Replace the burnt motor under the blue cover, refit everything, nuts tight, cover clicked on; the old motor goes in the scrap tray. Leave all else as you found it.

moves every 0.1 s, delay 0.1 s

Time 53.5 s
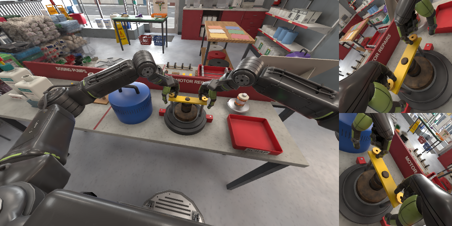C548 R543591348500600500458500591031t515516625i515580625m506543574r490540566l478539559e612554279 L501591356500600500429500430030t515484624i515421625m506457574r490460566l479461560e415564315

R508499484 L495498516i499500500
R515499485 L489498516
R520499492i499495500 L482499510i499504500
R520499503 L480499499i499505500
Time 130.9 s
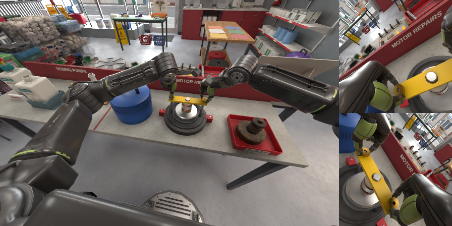C548 R544592355499600501467499595011t511529624i517564625m506545563r490542556l478542551e610551281 L502592363500600500494500400011t519472624i515436625m507455563r490458556l478458551e429564320

R500498499500512500500i504469485 L500498499501512500500
R500499499500508500500 L500498498500508500500
R500499499500507500500t510532487i504469486 L500498499500507500500
R500498498500506499500 L500498499500506500500t497467486r500499500
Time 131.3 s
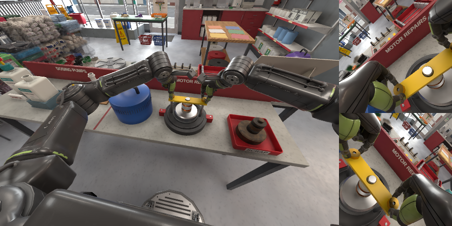C548 R544591355499600501484499599011t512528624i516564625m506545562r490543556l478542551e608549282 L502591363500600500477500403011t520471624i515436625m507455563r490458556l478458551e425564318

R500498498499506499500 L500498499500506499500
R500499499500506500500 L500498499500507499500
R500499498500506500500t510532487i505470487 L500498499500507500500t496468486
R500499498500507500500 L500498499500506500500e495497499
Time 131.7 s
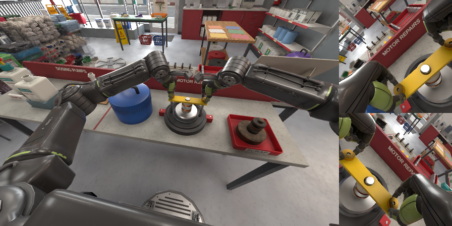C548 R544591355500600501492499600011t513528624i516564625m507545562r490543556l478542551e607548283 L502591363501600500469500405011t520472624i515436625m507455563r490457556l478458551e424565318

R500499499500507500500t509531488i505471488 L500498499500506500500
R499499498500506500500t508530488i505472488 L500498499500507500500t495467486
R499499498500506500500 L500498499500507500500i506534484
R499499498500506500500t507529488 L500498499500507500500
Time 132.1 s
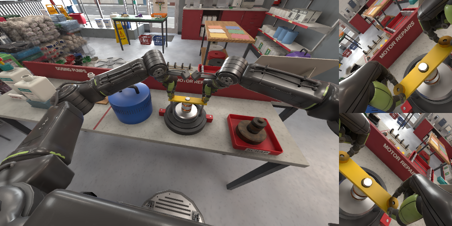C548 R544591355500600501502499600011t515528624i517565625m507545562r490543556l478542551e606548284 L502591363500600500460500408011t520472624i515436625m507455563r490457556l478458551e422564317

R498499498500506500500t507532487i503469486 L500498499500507500500t494468486i506533484
R499499499500500500500t507533486i503467485 L499499499500500500500
R500499499t508533486
Ri505468485
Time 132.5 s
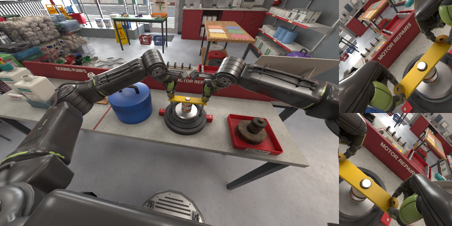C548 R544591355500600501507499600011t514529624i517564625m507545562r490543556l478542551e605547285 L502591363500600500456500410011t520472624i515436625m507455563r490457556l478458551e421564317

Rt509533486 Lt494468487
hold
Ri506469486
R500499499500501500500t507532487i506470487 L499499499500501500500
